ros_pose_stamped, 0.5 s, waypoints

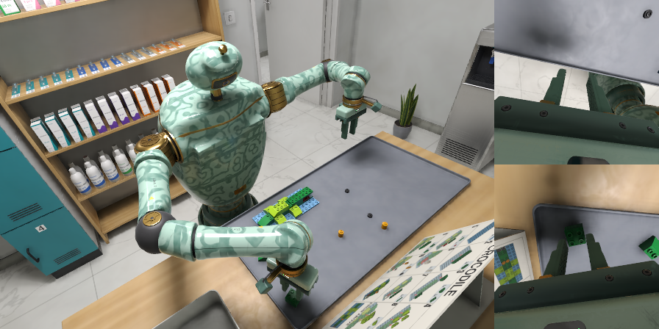R 607 -160 852, 0 -1 -100, -97 -24 0, 30. L 357 398 941, 0 0 -100, -7 -100 0, 35. Base. Camera 855 -390 1542, -66 42 -62, 61 78 -13
right_pose: {position: {x: 0.6070, y: -0.1597, z: 0.8517}, orientation: {x: 0.788, y: -0.616, z: 0.001, w: 0.004}}
right_gripper: {position: 0.0304}
left_pose: {position: {x: 0.3568, y: 0.3976, z: 0.9411}, orientation: {x: 0.999, y: -0.036, z: -0.002, w: 0.001}}
left_gripper: {position: 0.0346}
base: {forward: 0.0000, left: 0.0000, turn_left: 0.000}

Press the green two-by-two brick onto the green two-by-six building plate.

right_pose: {position: {x: 0.6079, y: -0.1587, z: 0.8396}, orientation: {x: 0.790, y: -0.613, z: 0.001, w: 0.004}}
left_pose: {position: {x: 0.3569, y: 0.3975, z: 0.9412}, orientation: {x: 0.999, y: -0.038, z: -0.002, w: -0.002}}
base: {forward: 0.0003, left: -0.0004, turn_left: 0.000}
